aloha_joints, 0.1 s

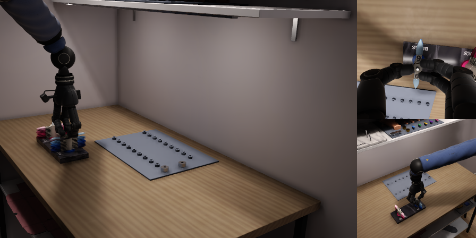R joints -6 128 0 119 -67 27 72, 536 -597 77, -4 -5 -100, 58 81 -6, 9, tips 0 -16 158, 15 16 160, -15 15 160. Torso joints 415. Base. Camera -592 -1293 534, 92 26 -29, 28 -96 3
[-0.112, 2.237, -0.006, 2.084, -1.162, 0.475, 1.262, 0.06, 0.000, -0.016, 0.158, 0.015, 0.016, 0.160, -0.015, 0.015, 0.160, 0.415, 0.000, 0.000, 0.000]

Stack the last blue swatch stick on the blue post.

[-0.116, 2.234, -0.006, 2.085, -1.160, 0.470, 1.263, 0.00, 0.000, -0.014, 0.157, 0.015, 0.013, 0.159, -0.015, 0.014, 0.159, 0.415, 0.000, 0.000, 0.000]
